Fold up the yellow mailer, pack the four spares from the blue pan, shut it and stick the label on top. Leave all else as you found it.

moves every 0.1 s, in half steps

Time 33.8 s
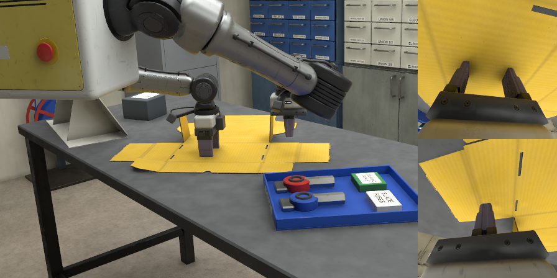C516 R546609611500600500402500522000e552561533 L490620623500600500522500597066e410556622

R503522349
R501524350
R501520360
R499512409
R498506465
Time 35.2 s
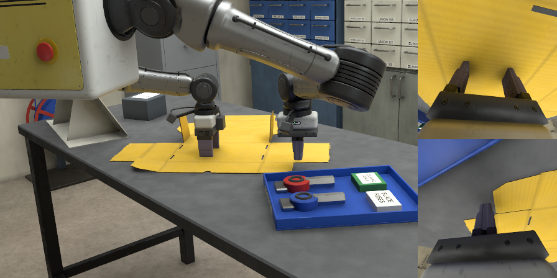C516 R547614580500600500402500522000e561550501 L490620623500600500522500597066e410556622

R500522500
R502542501500498500500
R501542502
R498524501
R490510501
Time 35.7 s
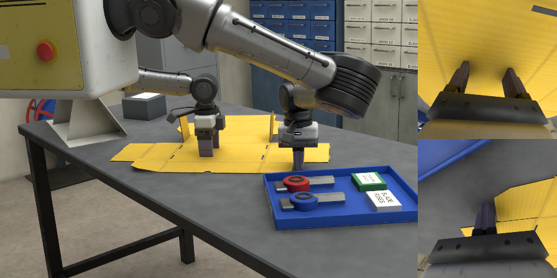C516 R547621581500600500402500521000e559554502 L490620623500600500522500597066e410556622

R480500502
R480486502
R486472502
R480460504
R472456504
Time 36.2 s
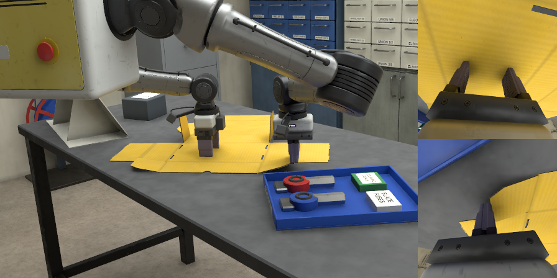C516 R544614581501600500402501521000e560553503 L490620623500600500523500597066e410556622

R462456507
R453460509
R443466512
R437478514
R427494515
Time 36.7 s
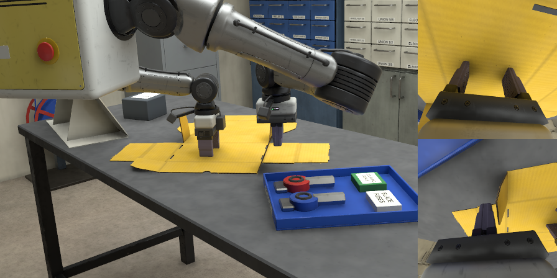C516 R533605584501600500402501521000e560553506 L490620623500600500523500597066e410556622

R425500513
R429508512
R433518513
R439534511
R445550510
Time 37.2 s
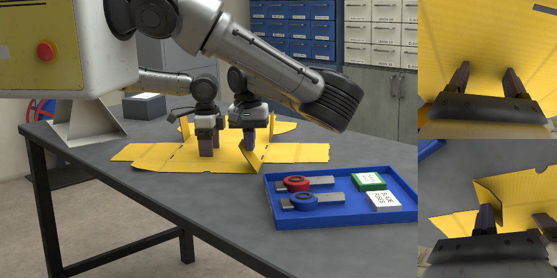C516 R516610588500600500402500521000e554564514 L490620623500600500523500597066e410556622

R458556506
R473554501
R487534498
R498510501
R515476525
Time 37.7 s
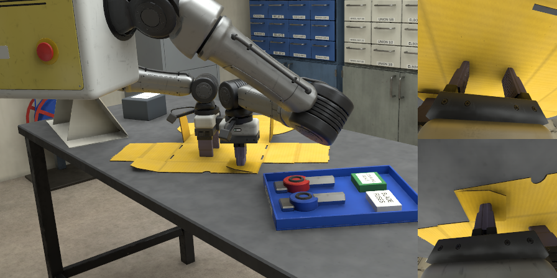C516 R511618589500600500402500521000e549570516 L490620623500600500523500597066e410556622

R534454553500496500540
R540452574500472500540
R531466579500444500540 L495512497
R512484565500432500540 L495490497
R493496548500430500540 L491466496500494500460
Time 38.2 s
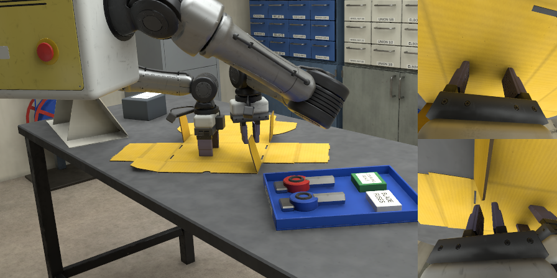C516 R518609606500600500401500483024e550565530 L490619623500600500522500597066e410556622

R484504538500432500540 L462458492500470500460
R482506540500432500538 L430470489500444500460
R477508536500432500500 L408482485500428500500
R468510528500432500500 L405484480500426500460e407522525
R467512522500432500500 L407482479498426501460
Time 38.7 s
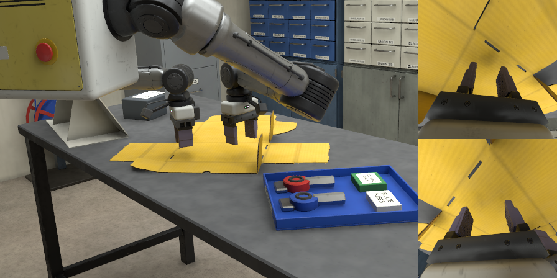C516 R512611615500600500430500429066e548564541 L471612619500600501470500596037e392559629

R467514522500432500500 L409482480498426501460
R465512523500432500500 L408488478498426501500
R464516521500436500500 L411498472501426502500
R473528516500450500500 L413506465501426502500
R484542511500468500500 L417514457498426501500
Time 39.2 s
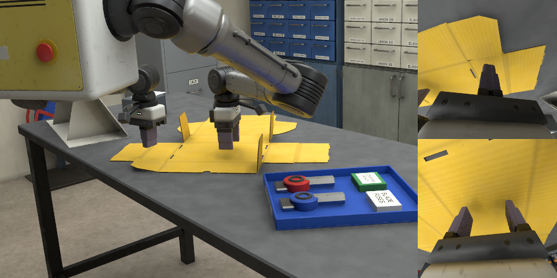C516 R504616620500600500475500403066e544564549 L448610611500600500418500557000e370567628

R493542504501486502500 L420518454498426501500
R498534499 L425518455500432500500e430534466
R501518498502500499500 L452512472500456500500
hold
L500500500
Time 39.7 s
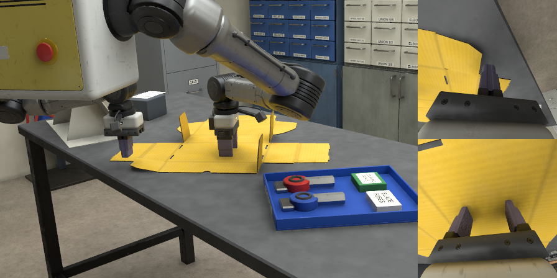C516 R503620621500600500479500402066e542566549 L435613604500600500402500521000e355574621

hold
R501514498 L500504500
R499514498500500500500 L499526502
R499516498 L499546504
L507538502
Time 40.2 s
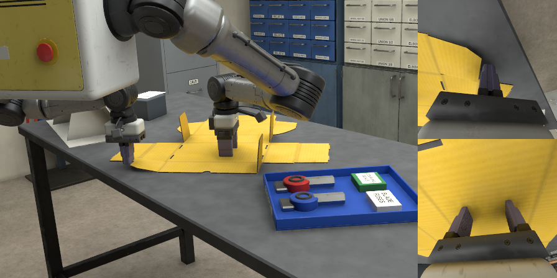C516 R503620621500600500479500402066e542566549 L436619605500600500402500521000e355575620

L516514498
L518492497500502500500
L513478496
L518464497
L524458495
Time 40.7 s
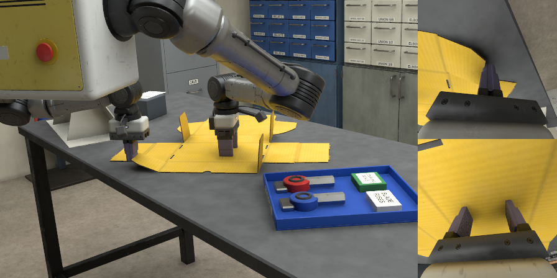C516 R504620621500600500479500402066e542566549 L439615604499600500402499521000e359575620

L535454492
L543456490e549486513
L551464489e556478519
L555472488e560472522
L562486484e568482512
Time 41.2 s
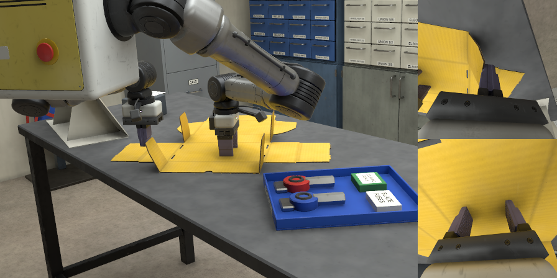C516 R504620621500600500480500402066e542566549 L450605602500600500402500522000e371571624

L565496481e570492497
L565508481
L563518482
L558534485
L552548485
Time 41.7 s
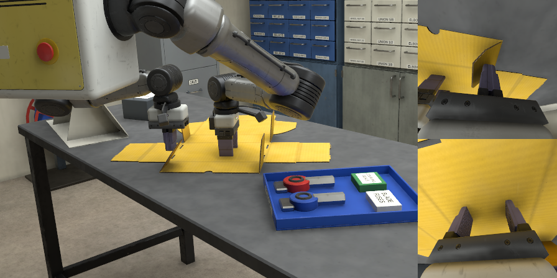C516 R504620621500600500480500402066e542566549 L467610598500600500402500522000e387571621

L537556490
L521554492
L507534496
L498510499500504500500
L484476501500528500500
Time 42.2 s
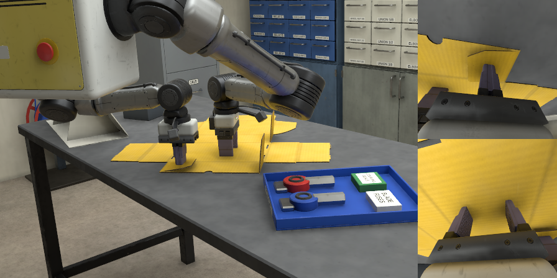C516 R504620621500600500480500402066e542566549 L471618597500600500403500525000e392574617

L470454503500556500500e483462542
L454450501500570500500
L444462495500572500500
L434474488498572501500
L431482484499572502500
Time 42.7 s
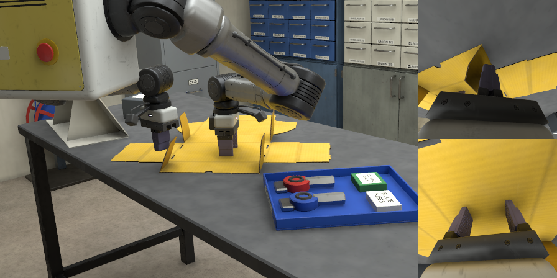C516 R504620621500600500480500402066e542566549 L458607597500600500436500577000e384565627

L436488479501572502500
L448490471500572500500
L468498453498572501500e501478512
L492506444498572501500
L520514455500572500500
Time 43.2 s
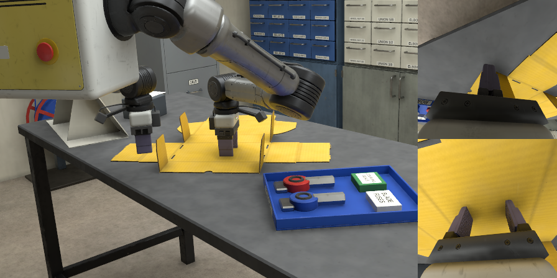C516 R504620621500600500480500402066e542565549 L450607586500600500496500600000e380559631

L537518475500568500500
L528512490501544502500
L512506497
hold
hold
hold
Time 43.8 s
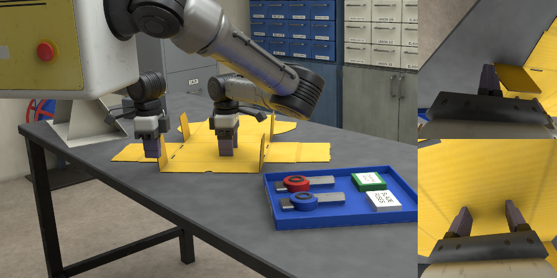C516 R504620621500600500480500402066e542566549 L455609585500600500522500598000e388558631

hold
L506490515
L514478533
L516464548
L512456555
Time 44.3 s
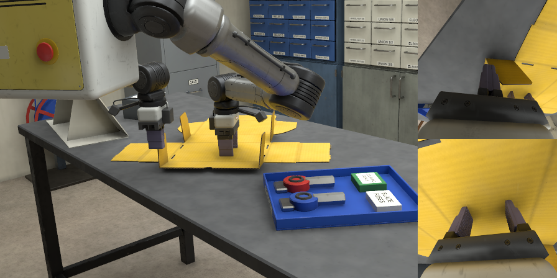C516 R504620621500600500479500402066e542565550 L458603591499600500522500598000e388554633

L512460569
R496518493 L514470577
L516486583
L516500585
L513516582
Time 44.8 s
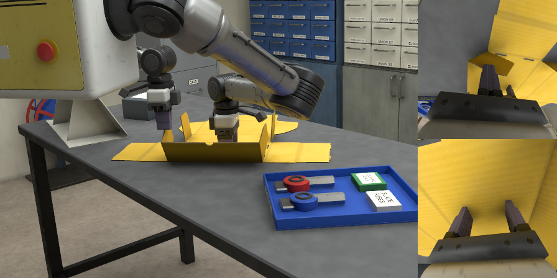C516 R504620621500600500479500402065e542566550 L462597611500600500522500598000e385546637

L510522572e493490506
L504490543e496480509
L500454523e498468513
L509456554
L519484601500500500500
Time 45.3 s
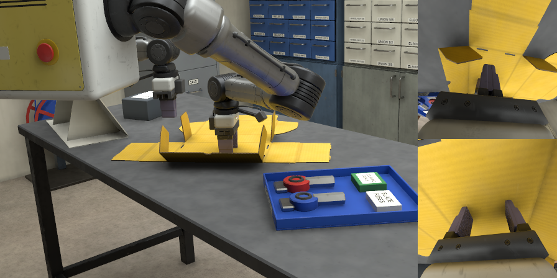C516 R504620621500600500479500402065e542566550 L465593626500600500521500598000e384541639

L524500628
L525502630
L527502632
L525502630
L523512622e563482486
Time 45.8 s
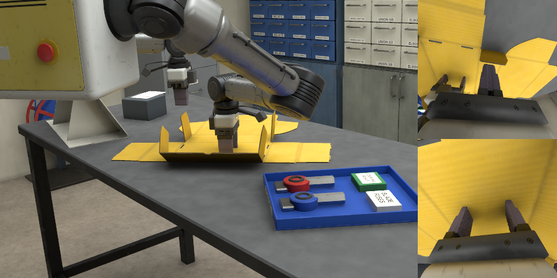C516 R504620621500600500479500402065e542566550 L471593660500600499521501598000e392537639

L520530607
L514570571
L506600529
L498572492
L492512473
